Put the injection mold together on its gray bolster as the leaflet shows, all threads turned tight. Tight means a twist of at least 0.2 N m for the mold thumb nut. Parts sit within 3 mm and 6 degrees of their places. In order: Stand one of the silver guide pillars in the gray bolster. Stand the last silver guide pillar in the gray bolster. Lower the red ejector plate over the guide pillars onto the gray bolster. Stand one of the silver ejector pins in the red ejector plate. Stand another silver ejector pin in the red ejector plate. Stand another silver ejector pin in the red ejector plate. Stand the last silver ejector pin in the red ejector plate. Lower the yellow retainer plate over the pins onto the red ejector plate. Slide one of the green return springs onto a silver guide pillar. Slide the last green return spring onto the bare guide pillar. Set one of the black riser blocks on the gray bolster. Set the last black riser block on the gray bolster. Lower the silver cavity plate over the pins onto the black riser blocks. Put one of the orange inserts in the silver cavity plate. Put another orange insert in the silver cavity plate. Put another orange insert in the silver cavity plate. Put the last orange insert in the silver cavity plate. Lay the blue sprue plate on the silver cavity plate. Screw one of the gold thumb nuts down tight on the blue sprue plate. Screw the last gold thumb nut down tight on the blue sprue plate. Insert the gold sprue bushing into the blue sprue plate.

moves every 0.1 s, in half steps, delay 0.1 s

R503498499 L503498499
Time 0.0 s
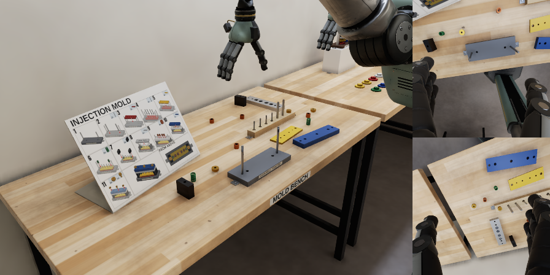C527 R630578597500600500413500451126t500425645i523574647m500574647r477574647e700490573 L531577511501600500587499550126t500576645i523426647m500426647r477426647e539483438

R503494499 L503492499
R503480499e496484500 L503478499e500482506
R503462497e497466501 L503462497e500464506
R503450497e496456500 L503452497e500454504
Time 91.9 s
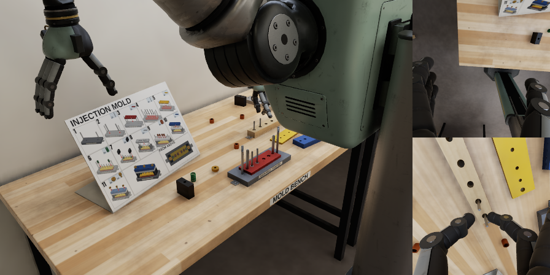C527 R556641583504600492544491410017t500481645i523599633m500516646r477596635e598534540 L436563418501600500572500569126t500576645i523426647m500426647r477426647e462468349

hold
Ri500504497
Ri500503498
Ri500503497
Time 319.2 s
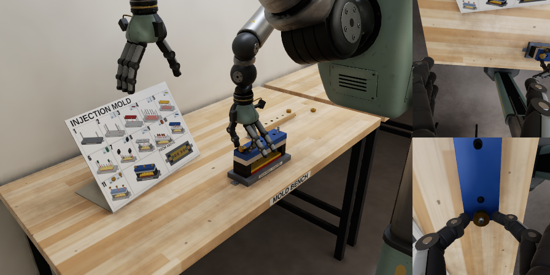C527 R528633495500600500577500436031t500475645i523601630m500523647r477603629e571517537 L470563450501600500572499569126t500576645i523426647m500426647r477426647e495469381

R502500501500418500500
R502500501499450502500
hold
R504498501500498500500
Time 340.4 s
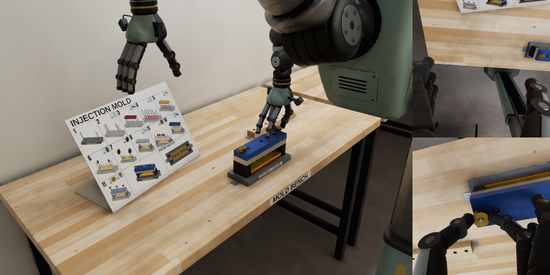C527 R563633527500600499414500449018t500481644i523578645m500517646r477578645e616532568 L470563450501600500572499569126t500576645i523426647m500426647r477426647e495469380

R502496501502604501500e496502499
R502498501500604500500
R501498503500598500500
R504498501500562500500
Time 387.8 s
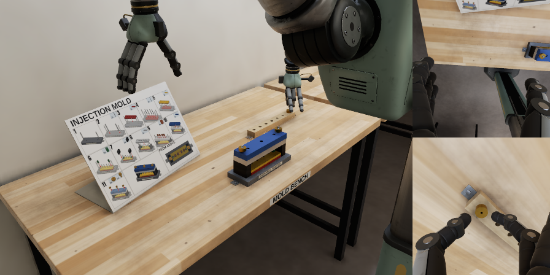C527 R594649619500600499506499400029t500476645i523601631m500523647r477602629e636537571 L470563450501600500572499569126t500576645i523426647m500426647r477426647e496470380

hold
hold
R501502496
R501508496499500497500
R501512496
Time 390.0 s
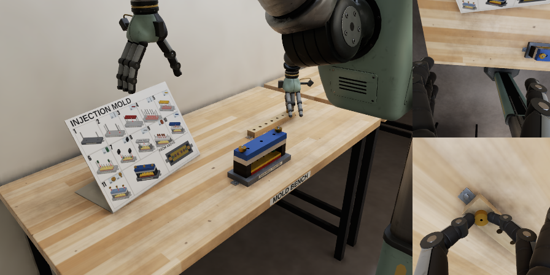C527 R594654619500600498506498400016t500482645i523596635m500516647r477597634e633540571 L470563450501600500572499569126t500576645i523426647m500426647r477426647e496470380

Ri500495503r500493505
Rt500508497i500494504m500488495r500494504
R501494498r500496503
R501488498i500495503m500487495r500495503
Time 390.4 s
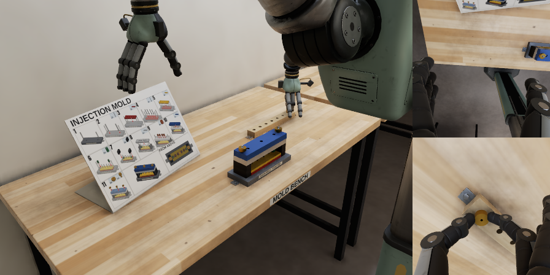C527 R594654619500600498506498400016t500482645i523588640m500516647r477590639e633540571 L470563450501600500572500569126t500576645i523426647m500426647r477426647e496470380

R501484498
R501482496r500498501
R501482496i500498501r500498501
R501484498
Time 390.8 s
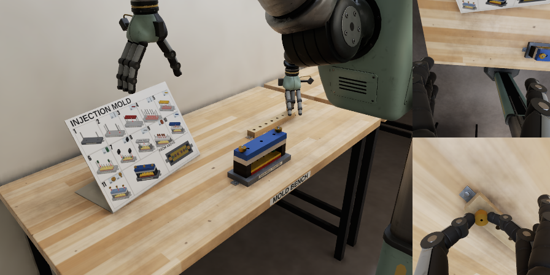C527 R594651619500600498506498400016t500482645i523584643m500516647r477586642e634539571 L470563450501600500572499569126t500576645i523426647m500426647r477426647e496470380

R501484498
R501482498i500498501r500497501
R500474496
R498462488
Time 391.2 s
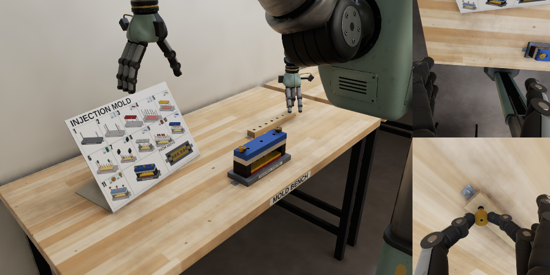C527 R593648619500600498506498400016t500482645i523583643m500516647r477583643e635537571 L470563450501600500572499569126t500576645i523426647m500426647r477426647e496470380

R490448470i500498500r500496502
R479438444
R469438421i500498501
R464448408i500497501r500498501e517468500
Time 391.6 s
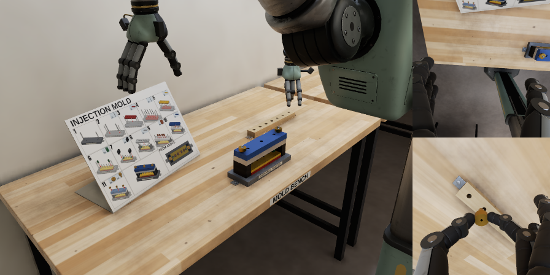C527 R590636610500600498505498400016t500482645i523580644m500516647r477579645e641530572 L470563450501600500572500569126t500576645i523426647m500426647r477426647e496470380

R462460403
R458470401
R459476399
R459474399498500499500
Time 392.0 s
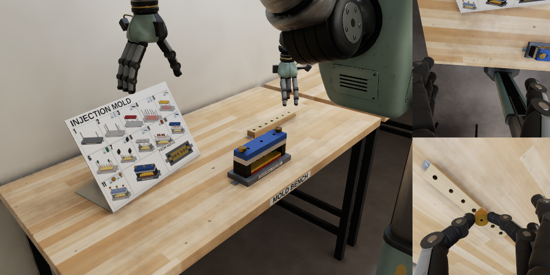C527 R580628589500600498505498400016t500482645i523577645m500516647r477578645e644525571 L470563450501600500572499569126t500576645i523426647m500426647r477426647e495469380

R461476400e466488499
R461478400e458488498
R461476398498500499500e456494497
R459476399e444488495
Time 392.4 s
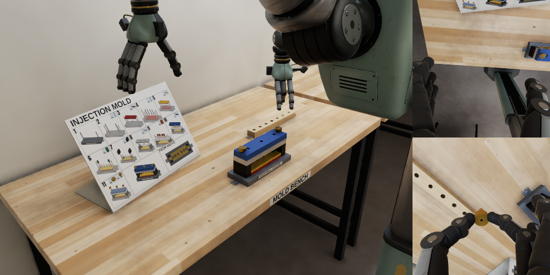C527 R570623567501600498505498400016t500482645i523577645m500516647r477578645e638523571 L470563450501600500572499569126t500576645i523426647m500426647r477426647e495469380

R459478399e435472491
R459476399e430470487
R462478401e432486486
R461478400e428490482
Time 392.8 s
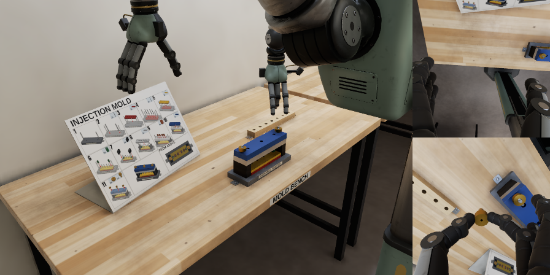C527 R560619545501600498505497400016t500482645i523577645m500516647r477578645e625518570 L470563450501600500572499569126t500576645i523426647m500426647r477426647e495470380

R459484397498500499500e418474473
R459490399e413474465
R462504403e414496463
R464524408e416520462
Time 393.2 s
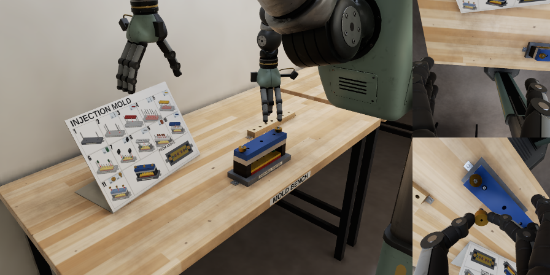C527 R551616523501600497505497400016t500482645i523577645m500516647r477578645e607514564 L470563450501600500572499569126t500576645i523426647m500426647r477426647e496470380

R474542431
R488552465497500501500
R499540491
R504518501
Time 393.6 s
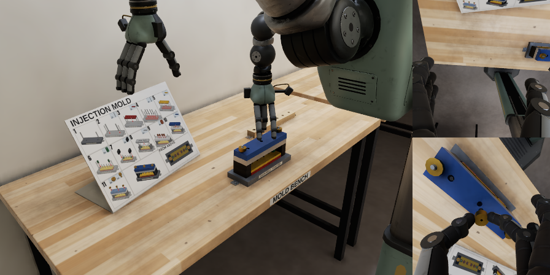C527 R545626511502600496505496400016t500482645i523577645m500516647r477578645e593520558 L470563450501600500572499569126t500576645i523426647m500426647r477426647e496470380

hold
hold
hold
R504504500
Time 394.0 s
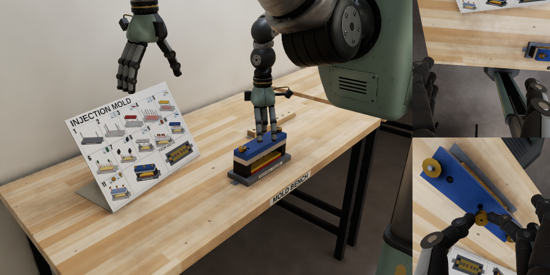C527 R545627511501600496505496400016t500482645i523577645m500516647r477578645e593522558 L470563450501600500572499569126t500576645i523426647m500426647r477426647e496470380

R507512503
R507512505
R506508502
R504506500
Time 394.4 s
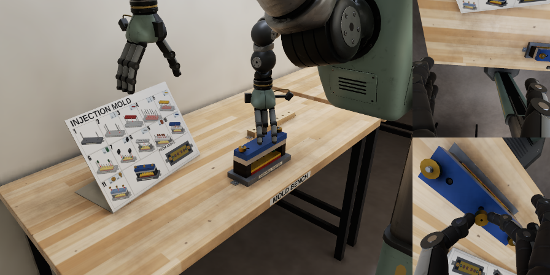C527 R546629512501600496505496400016t500482645i523577645m500516647r477578645e593523558 L470563450501600500572499569126t500576645i523426647m500426647r477426647e496470380

R503506499
hold
hold
hold
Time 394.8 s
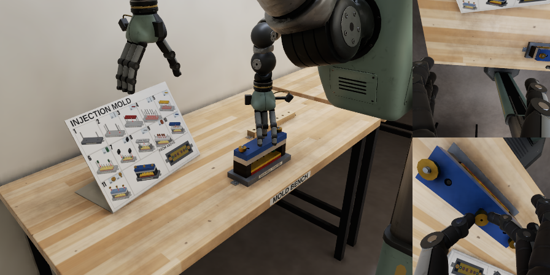C527 R546630511501600496505496400016t500482645i523577645m500516647r477578645e593524558 L470563450501600500572499569126t500576645i523426647m500426647r477426647e496470380

hold
hold
R504498501
R506500502
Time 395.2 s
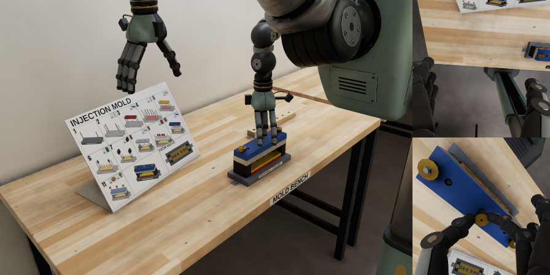C527 R546630512501600496505496400016t500482645i523577645m500516647r477578645e593524558 L470563450501600500572499569126t500576645i523426647m500426647r477426647e496470380

hold
R504498500
hold
hold
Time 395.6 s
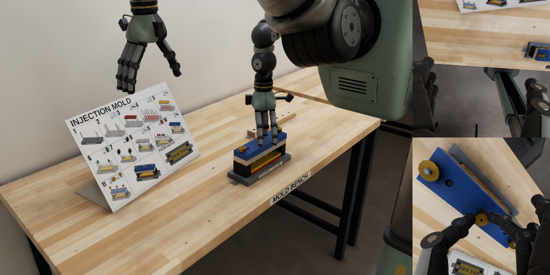C527 R546630512501600496505496400016t500482645i523577645m500516647r477578645e593524558 L470563450501600500572499569126t500576645i523426647m500426647r477426647e496470380

R504510500
R504518500t500506498m500491497
R504514500t500502499m500497499
R502504501t500499500m500501500
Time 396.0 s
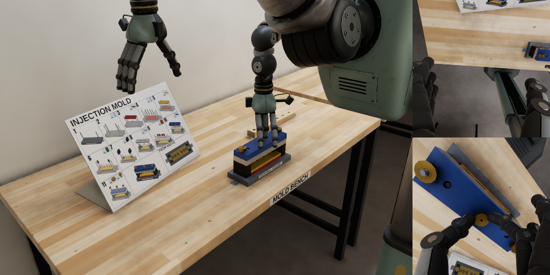C527 R546633512501600496505496400016t500482645i523577645m500516647r477578645e593526558 L470563450501600500572499569126t500576645i523426647m500426647r477426647e496470380

hold
Rt500499500
Rt500498500m500501500
Rt500496500i500502499m500503500r500502499
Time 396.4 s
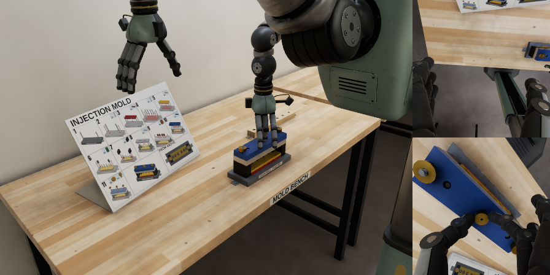C527 R546633512501600496505496400019t500481645i523577645m500518647r477578645e593526558 L470563450501600500572499569126t500576645i523426647m500426647r477426647e496470380

Rt500495500i500510495m500505500r500509495
Ri500514493r500514492
Ri500517490r500515491
Ri500515490r500515490
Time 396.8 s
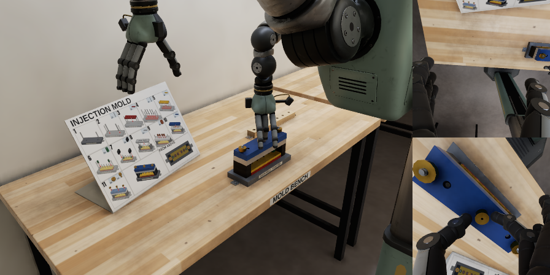C527 R546633512501600496505496400027t500477645i523588640m500522647r477588640e593526558 L470563450501600500572499569126t500576645i523426647m500426647r477426647e496470380

Ri500511492r500511492
Ri500507495r500507494
hold
Ri500501499r500502498
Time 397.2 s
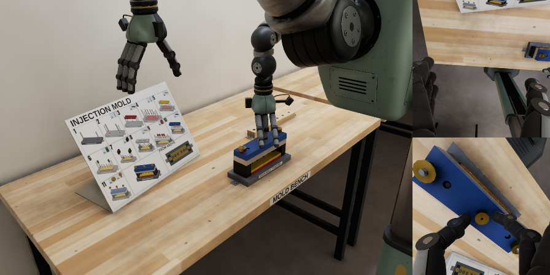C527 R546633512501600496505496400029t500476645i523602630m500523647r477600631e593526558 L470563450501600500572499569126t500576645i523426647m500426647r477426647e496470380

R504494500i500501499r500504496
R506474502i500502498r500504496
R510452508502496501500r500503497
R529434525502488501500e535448514
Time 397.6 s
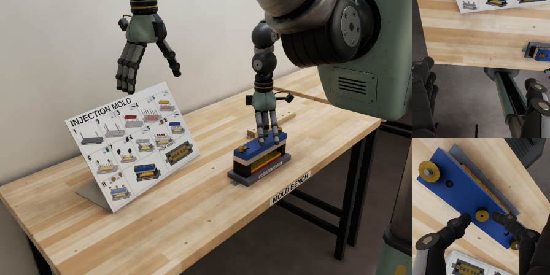C527 R546629512501600496505496400029t500476645i523601631m500523647r477600632e594525558 L470563450501600500572499569126t500576645i523426647m500426647r477426647e496470380

R547424543502480501500t500498500i500503497m500501500r500502498e563438525
R560426554502474501500t500495500m500505500e581440528
R566432561502470501500t500492500m500508500
R567438564502470501500t500489500m500510500
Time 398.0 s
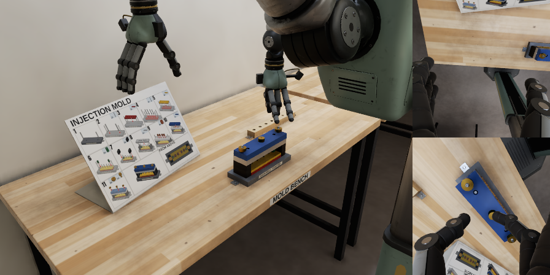C527 R557614522500600498522498402034t500474645i523601631m500525647r477598633e607512563 L470563450501600500572499569126t500576645i523426647m500426647r477426647e496470380

R566442561504470501500t500488500m500511500r500503498
R553454550504476501500t500488500m500512500
R541466536503482499500t500489500m500510500r500504496e556470499
R523482518501490498500e526476495
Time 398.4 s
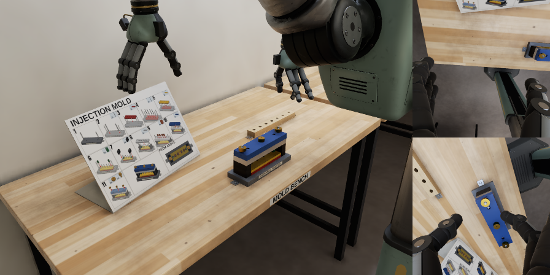C527 R570602534499600500541500409059t500461645i523601631m500538647r477600631e628505567 L470563450501600500572499569126t500576645i523426647m500426647r477426647e496470380

hold
R500500500t500498500
hold
hold
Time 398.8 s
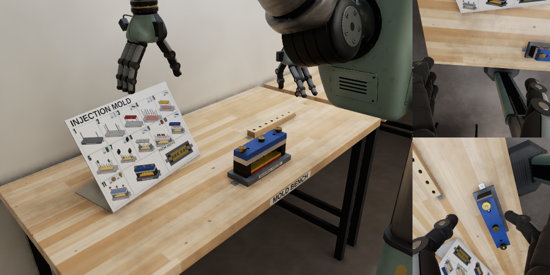C527 R571601535500600500544500410069t500456645i523601631m500542647r477602629e632502566 L470563450501600500572499569126t500576645i523426647m500426647r477426647e495470380

hold
hold
hold
hold
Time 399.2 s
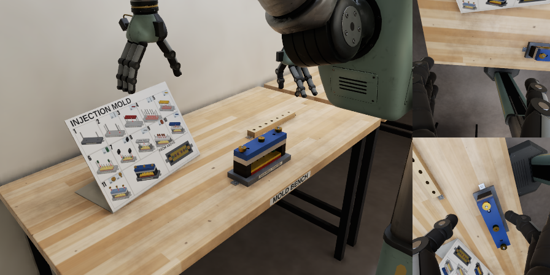C527 R571601535500600500544500410069t500456645i523601631m500542647r477602629e632502566 L470563450501600500572499569126t500576645i523426647m500426647r477426647e496470380

hold
hold
hold
hold
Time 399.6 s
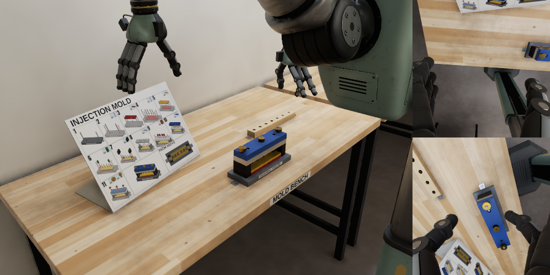C527 R571601535500600500544500410069t500456645i523601631m500542647r477602629e632502566 L470563450501600500572499569126t500576645i523426647m500426647r477426647e496470380

hold
hold
hold
hold
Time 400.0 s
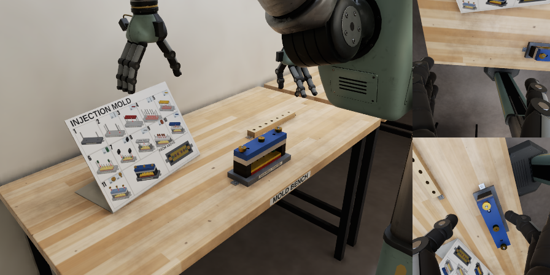C527 R571601535500600500544500410069t500456645i523601631m500542647r477602629e632502566 L470563450501600500572499569126t500576645i523426647m500426647r477426647e496470380

done
